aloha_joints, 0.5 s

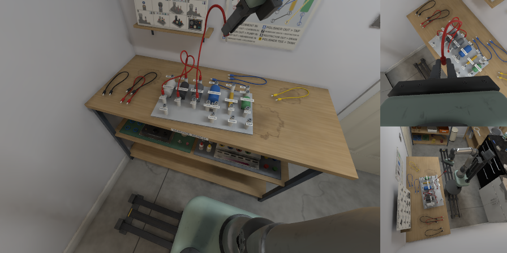R joints -8 -5 7 86 26 74 -46, 441 214 1267, 28 51 -81, 87 -50 -2, 14. Torso joints 421. Base. Camera 2 173 1423, 56 19 -80, 32 -95 0
[-0.148, -0.089, 0.123, 1.496, 0.462, 1.299, -0.796, 0.12, 0.421, 0.000, 0.000, 0.000]

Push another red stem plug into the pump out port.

[-0.148, -0.090, 0.122, 1.497, 0.464, 1.298, -0.799, 0.01, 0.421, 0.000, 0.000, 0.000]
